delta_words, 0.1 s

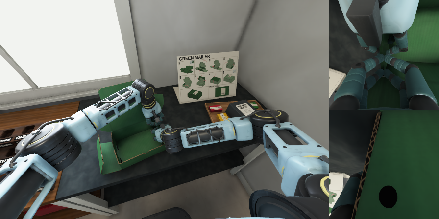R -23 572 379, -24 71 66, -91 6 -40, 3, tips 19 -8 130, 19 11 127, -19 9 127, -19 -9 131. L -43 514 401, 17 98 9, -90 19 -40, 0, tips 19 7 129, 19 -6 132, -19 -8 131, -19 5 131. Base. Head -15 47. Camera 613, 0 73 68, 100 0 0

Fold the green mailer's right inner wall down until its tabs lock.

R right 1 down 13 near 2 tipnear 2 ccw 1 close 3t499522486i500477486m500472483r500536474 L right 1 down 7 away 2 tipaway 0 open 1t500501500i500504498m500504498r500497499 B500500500
